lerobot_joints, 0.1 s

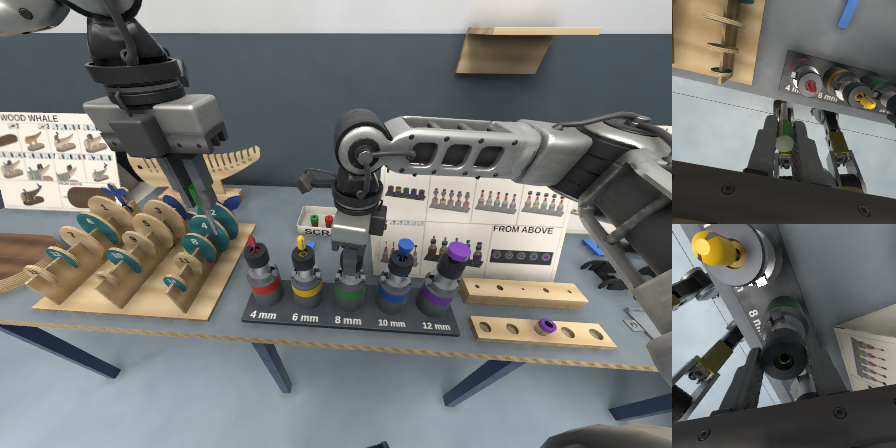R joints 91 36 -86 116 -87 94 -165, 371 -100 152, 0 0 -100, 90 -43 0, 41. L joints 115 33 -91 100 -68 99 -127, 410 112 287, 0 0 -100, -27 -96 0, 15. Torso joints 431. Base. Camera 122 -18 462, 73 -16 -66, -21 -98 0
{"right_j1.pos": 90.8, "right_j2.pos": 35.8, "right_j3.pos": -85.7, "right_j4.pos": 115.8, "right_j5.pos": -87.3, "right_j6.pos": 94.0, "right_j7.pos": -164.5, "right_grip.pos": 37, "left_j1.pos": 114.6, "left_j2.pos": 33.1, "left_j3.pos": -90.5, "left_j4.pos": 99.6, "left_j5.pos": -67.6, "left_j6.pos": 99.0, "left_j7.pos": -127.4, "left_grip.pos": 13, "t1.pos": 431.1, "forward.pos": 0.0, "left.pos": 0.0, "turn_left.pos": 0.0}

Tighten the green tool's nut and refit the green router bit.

{"right_j1.pos": 90.6, "right_j2.pos": 35.8, "right_j3.pos": -86.5, "right_j4.pos": 115.9, "right_j5.pos": -87.7, "right_j6.pos": 93.3, "right_j7.pos": -153.5, "right_grip.pos": 1, "left_j1.pos": 114.2, "left_j2.pos": 33.2, "left_j3.pos": -90.7, "left_j4.pos": 100.1, "left_j5.pos": -68.0, "left_j6.pos": 98.5, "left_j7.pos": -127.2, "left_grip.pos": 0, "t1.pos": 435.7, "forward.pos": -0.2, "left.pos": 0.0, "turn_left.pos": 0.0}
